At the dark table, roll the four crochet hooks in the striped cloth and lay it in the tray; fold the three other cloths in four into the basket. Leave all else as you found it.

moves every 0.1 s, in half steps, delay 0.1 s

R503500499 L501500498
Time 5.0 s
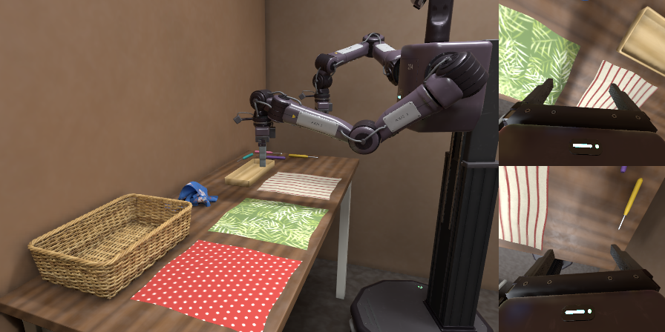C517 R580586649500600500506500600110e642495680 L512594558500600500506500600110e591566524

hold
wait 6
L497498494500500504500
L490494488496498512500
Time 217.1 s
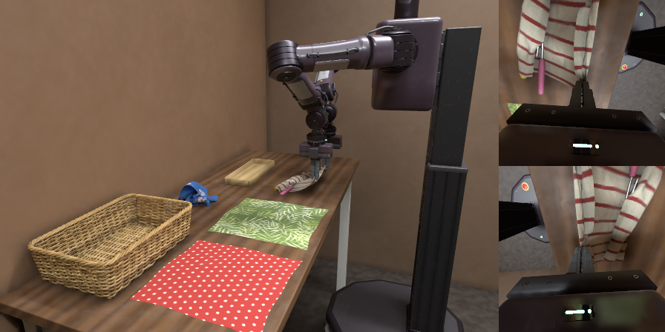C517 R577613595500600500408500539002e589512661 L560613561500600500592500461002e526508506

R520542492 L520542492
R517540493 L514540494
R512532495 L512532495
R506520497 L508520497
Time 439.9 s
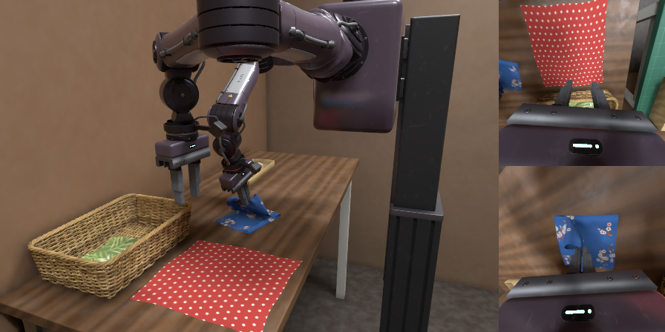C517 R497613505522594527441535427002e510503540 L468576425500600500446500416036e500494362

R492514489504500497500
hold
hold
hold
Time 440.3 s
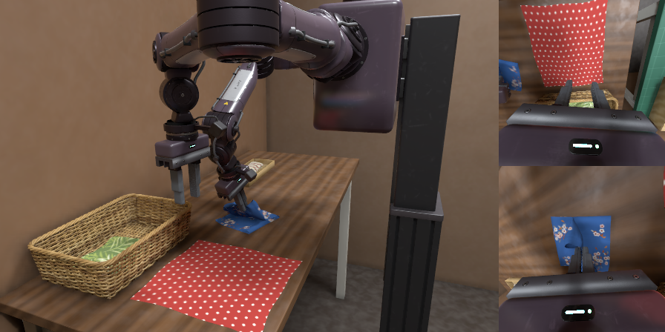C517 R495615503524593529441538428002e509506533 L468575425500600500446500416036e501494362

hold
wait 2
R501506498
R499510497499500502500
R498514495
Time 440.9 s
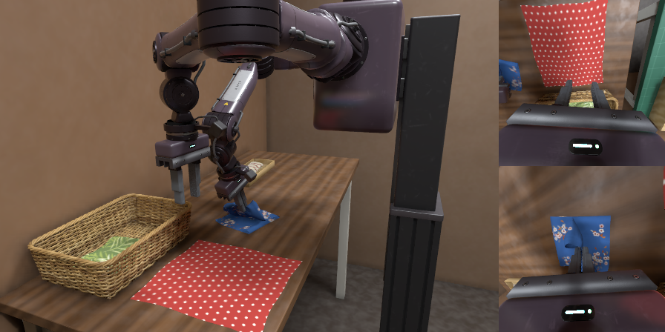C517 R495616503524593529441537428002e509507533 L468575425500600500446500416036e500494362

R495516493496500503500
R495518493496500503500
R495518493496500503500
R497520492496500503500
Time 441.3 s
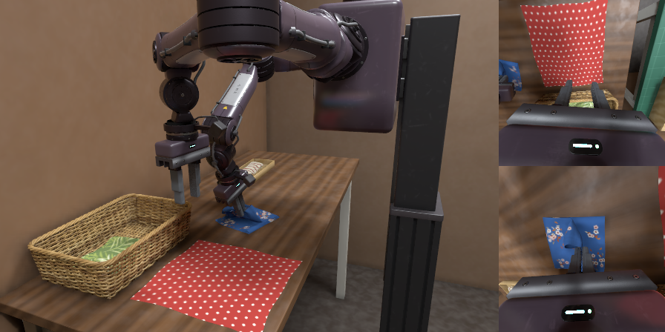C517 R493619501522594527441535427002e509509532 L468575425500600500446500416036e500494362

R498520495495500504500
R499516497
R501512498498500504500
R500508500
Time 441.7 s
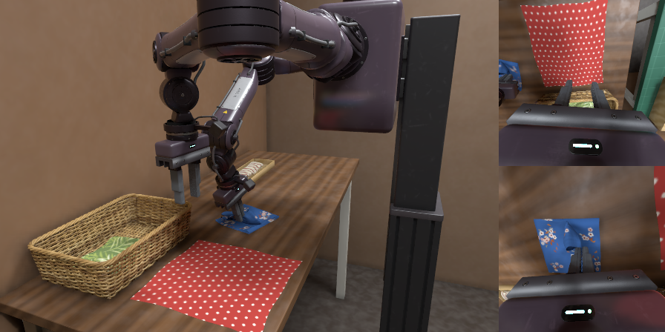C517 R492623500520595524440532427002e509511532 L468575425500600500446500416036e500494362

R502504501
hold
hold
hold
R502500501496500503510
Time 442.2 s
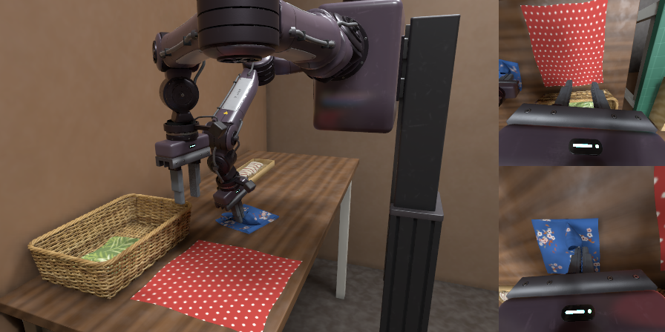C517 R492624500519595524440531426002e509512532 L468575425500600500446500416036e500494362

R504500502494500503512
R503502504492500507500
R503502504489500508523
R504502505488500510500
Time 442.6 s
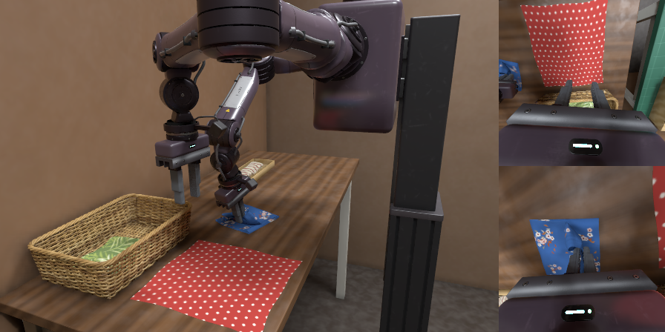C517 R493624500515597518439524425021e510510538 L468575425500600500446500416036e501494362

R506502505488500510518
R505504507488500510500
R507504508488500510512
R508504506488500510500
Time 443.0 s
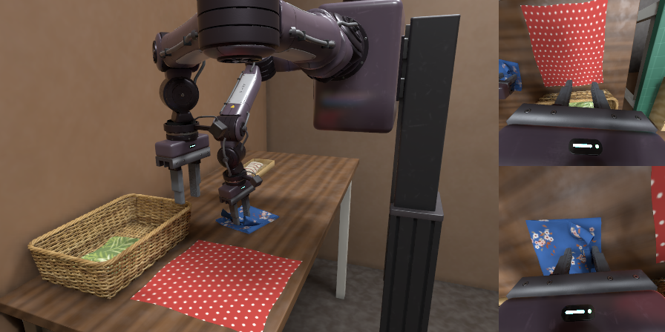C517 R493624501508599511437514423046e511509545 L468575425500600500446500416036e501494362

R508504502488500510503
R511504497488500510500
R512504490488500510500
R506504485492500507500
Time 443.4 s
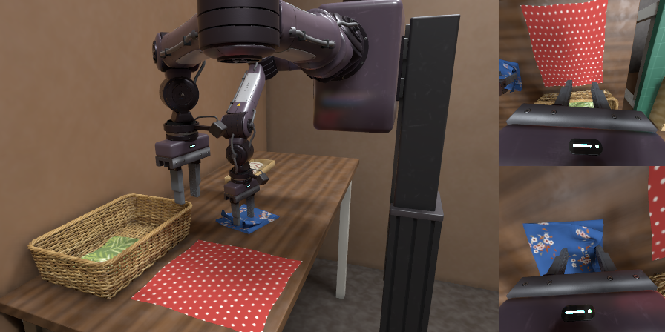C517 R495625501501600502437502423054e513509554 L468575425500600500446500416036e501494362

R497504480
R490502477497500501500
R485502477
R483502476
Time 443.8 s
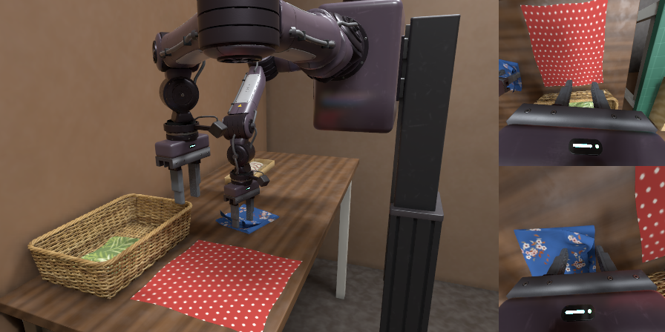C517 R493625496499600498437498423054e514510554 L468575425500600500446500416036e501494362

R482502477499500502500
R482502477e494502477
R482502477e493500474
R485502477
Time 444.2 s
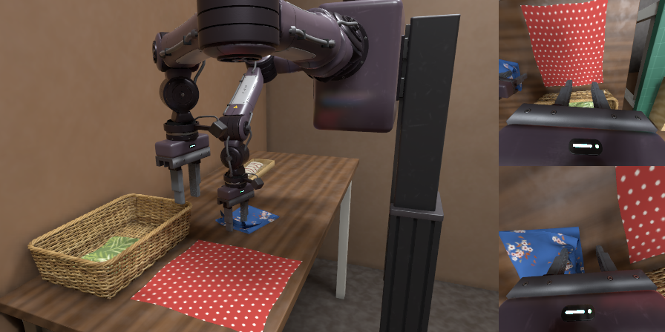C517 R489625491498600498437497422054e512511549 L468575425500600500446500416036e500494362

R485500477499500502500
R485492481e498508487
R489484486500500500497
R497474494
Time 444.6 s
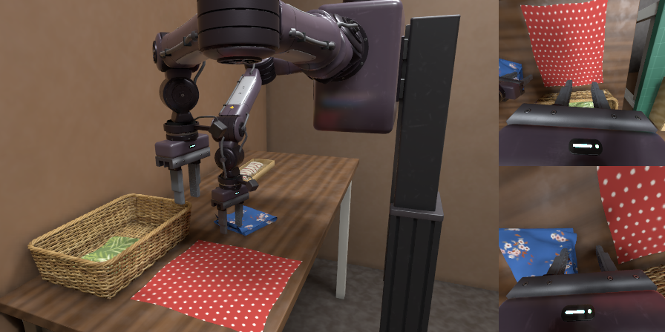C517 R485624486498600498437497423054e511512544 L468576425500600500446500416036e501494362

R502464501
R509458509
R512454515
R511462513
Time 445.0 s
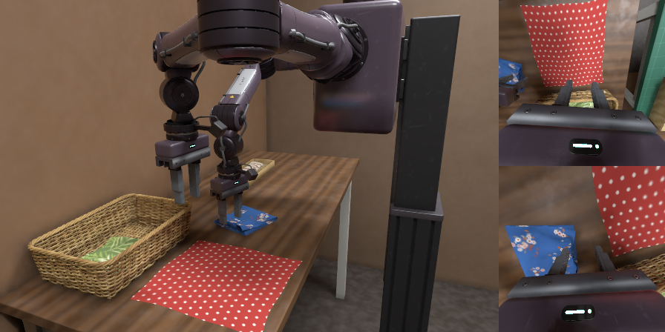C517 R486615487498600498437497422051e511508546 L468575425500600500446500416036e501495362

R509474509
R504486505
hold
hold
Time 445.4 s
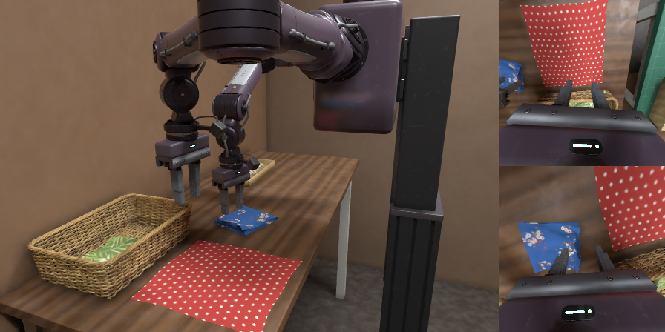C517 R487610488498600498437497423051e512504550 L468575425500600500446500416036e501495362

R510500512500502500500 L507506513
R517496527500506500497 L512514529
R524492549500512500500 L517522549500502500500e458474532
R532488564501514498500 L522530566500504500500e443476549
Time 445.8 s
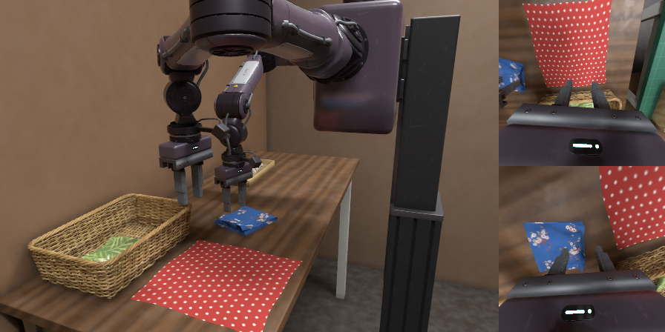C517 R489609492498600498434497425051e513504552 L470577429500600500446500416036e498492364

R536488573501516498500 L528536576500504500500e433480564
R539488577501516498500 L530538581502504501500e433490569
R541486578501518498500 L529538583502504501500e433494582
R540486575504518497497 L530536581501504503500e436510584
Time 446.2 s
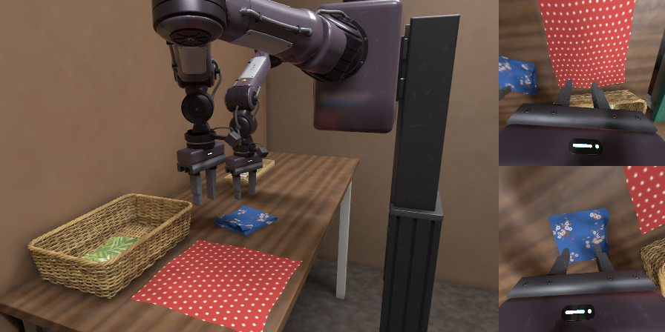C517 R497606509499600499425498433048e519500567 L475586446501600500443500418036e484487377

R541490573504518497500 L530534581501504503500
R539492572501520498500 L533536580500504500500
R538496569500522500500e555486555 L534534578499506502500
R538498569500524500500 L535530579498506504500
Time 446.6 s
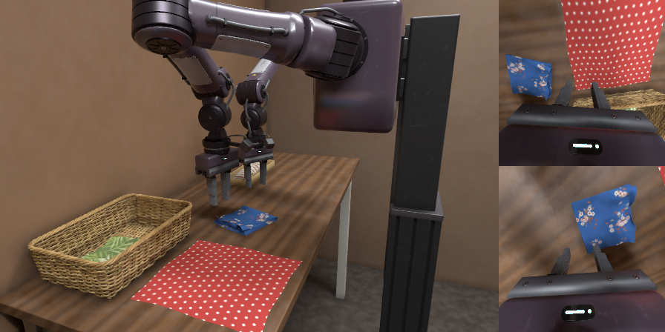C517 R506604525500600500416500446045e530497581 L482593464500600499440499420036e471490398

R539496568500524500500 L535530579499506502500
R539498568500522500497 L535532579499506502500
R537498567500522500500 L536532578498504504500
R537498567501522498496e583514543 L536532578498504504500e502522609
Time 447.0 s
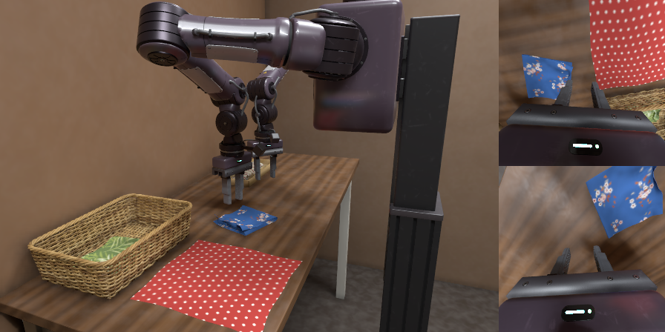C517 R514603540499600500408499461045e545496593 L490600482498600497437496423036e465494422

R539498568501522498500 L534530578499506502500
R539498568500524500500 L534530578497506501500
R535498563502524501500 L536532575497504501500
R535498559502522501500e581518517 L533532571499504502500
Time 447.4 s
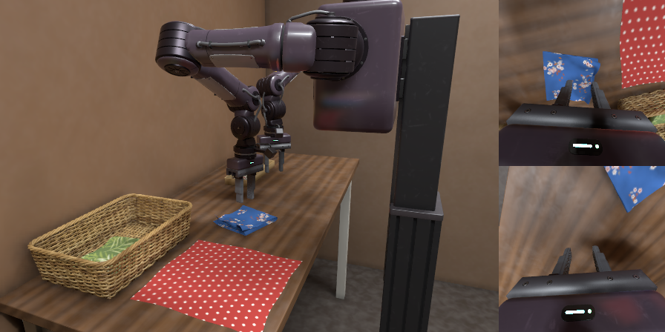C517 R522602555500600500402500479041e565498601 L497607499496600495434494425036e467500445

R531498550500520500500 L529530562501504503500
R527500543501518498496 L526528554
R521502533501516498500 L523526543
R517502527500516500500 L519524537
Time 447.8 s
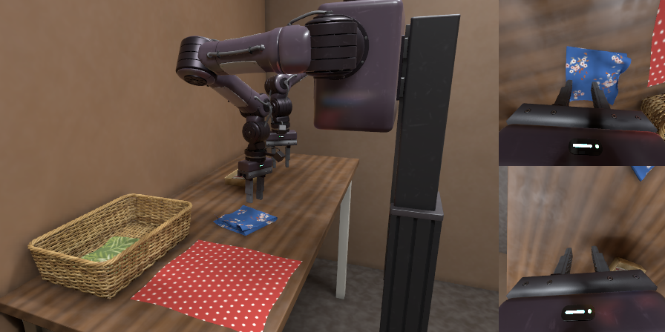C517 R528602566500600500400500494037e581500604 L504613513495600495432493427036e474506461

R513500518502512501500 L514518525
R510500512502506501500 L511512514
R504500505500502500500 L503506506
L502502501
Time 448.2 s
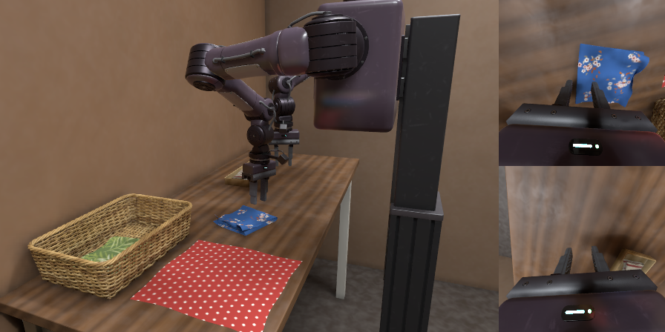C517 R531602570500600500400500501037e588501604 L506616519495600495432493427036e478510467

hold
hold
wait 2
R500500496 L499500497
R498500495
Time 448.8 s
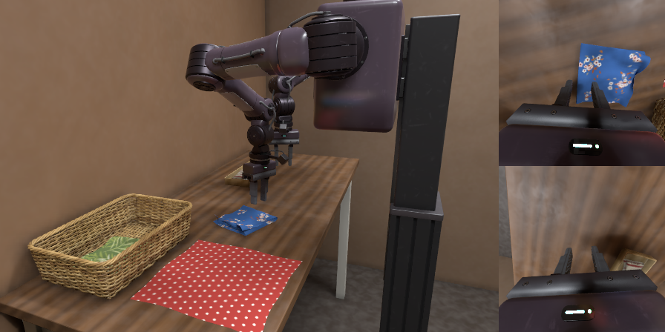C517 R531602570500600500400500501037e588501604 L506616519495600495432493427036e478510467

hold
hold
L502502496
L502504496
L500514496
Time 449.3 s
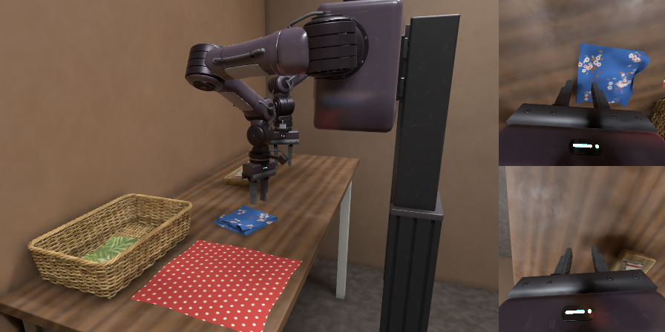C517 R530601570500600500400500501037e588501604 L506616518495600495432493427036e478510467

L500528496
L500538496
L498540495
L500532496
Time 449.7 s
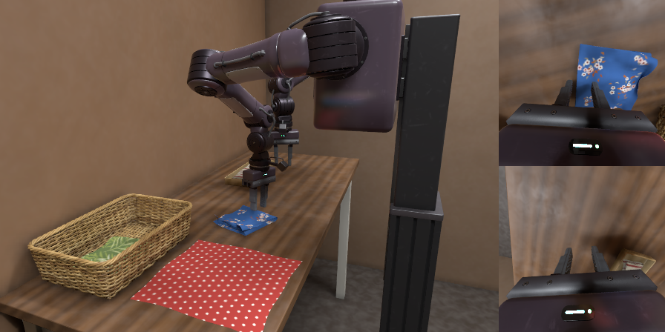C517 R530601570500600500400500501037e588501604 L506623518495600495432493427036e479513468

L500522496
L501514498
L500510500
L501506498e502510501
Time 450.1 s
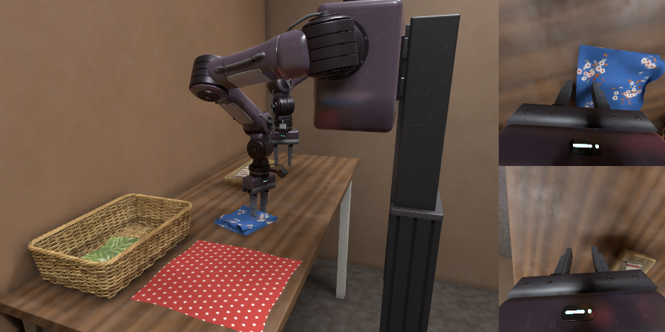C517 R530601570500600500400500501037e588501604 L506627518495600495432493427036e480516468

Le499508497
hold
hold
L500502496500500500495
hold
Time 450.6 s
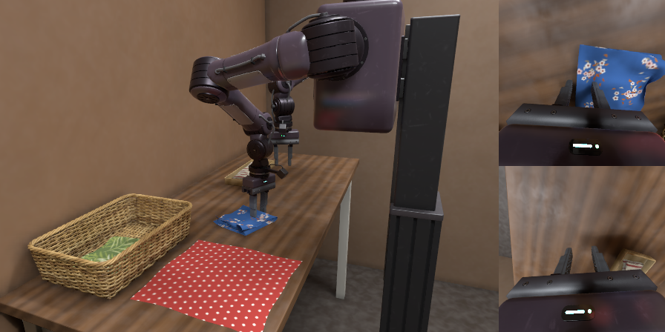C517 R530601570500600500400500501037e588501604 L506627518495600495432493427036e479517468

L498502495
hold
L497502494500500500495
L495502493
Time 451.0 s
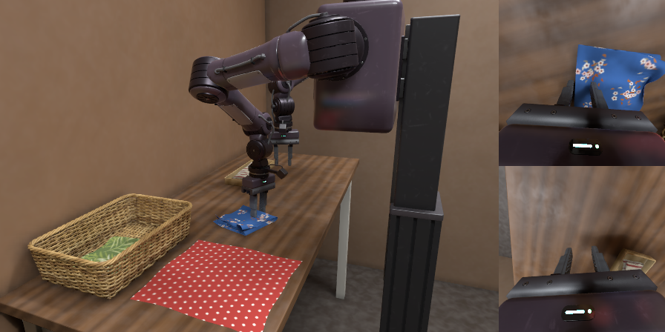C517 R530601570500600500400500501037e588501604 L506627517495600495432493427031e479517467

L495502493500500500495
L497502494
L497502494500500500495
L497502494
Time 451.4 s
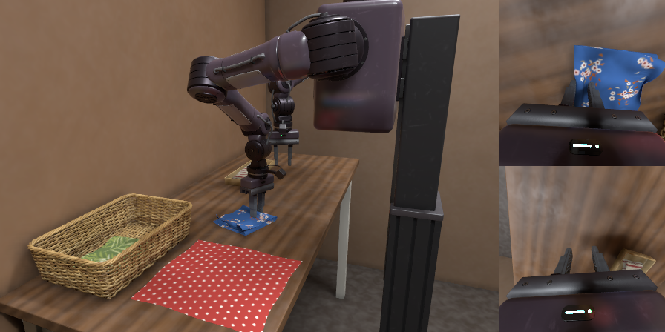C517 R530601570500600500400500501037e588501604 L505627516496600495432493427022e478517466

L497502494500500500495
L497502494
L498502495500500500496
L498502495
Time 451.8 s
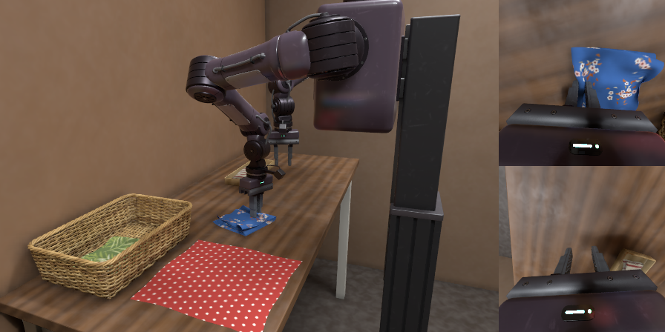C517 R530601570500600500400500501037e588501604 L504627515496600495432493427013e478517465

L498502495500500500497
L498502495
hold
hold
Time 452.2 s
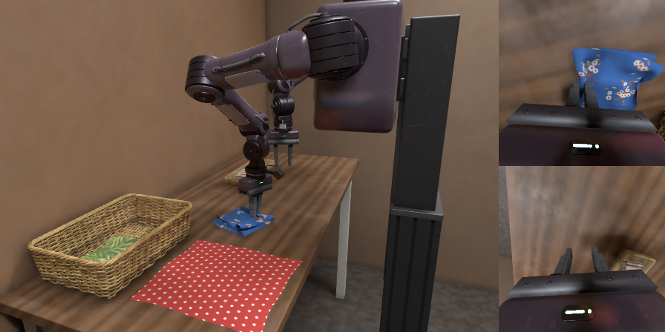C517 R530601570500600500400500501037e588501604 L503627515496600495432493427009e477517465

L501502498500500500497
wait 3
L498496495
L497490494
L497482494502500501500
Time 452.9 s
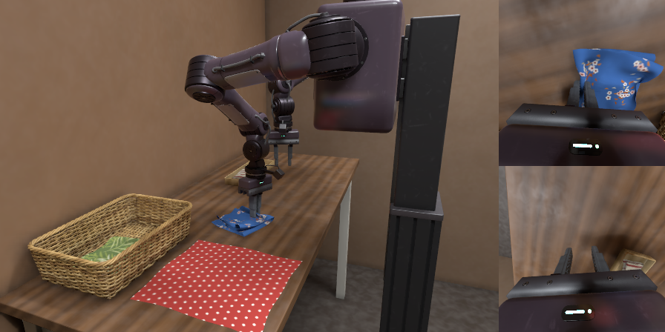C517 R530601570500600500400500501037e588501604 L503627514496600495432493427008e477516464

L495474493
L494472490501500498500
L494474490501500498500
L497478494
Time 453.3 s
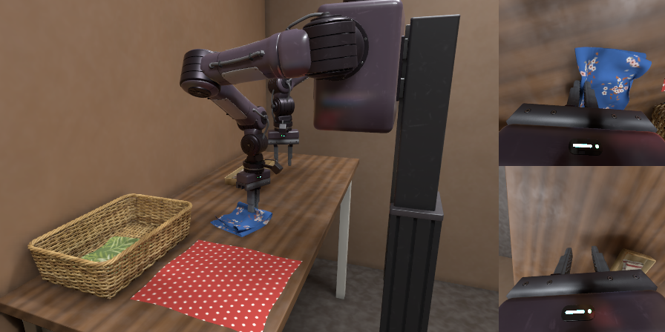C517 R530601570500600500400500501037e588501604 L502621513496600495432494427008e475513462

L498484495
L500494496
hold
hold
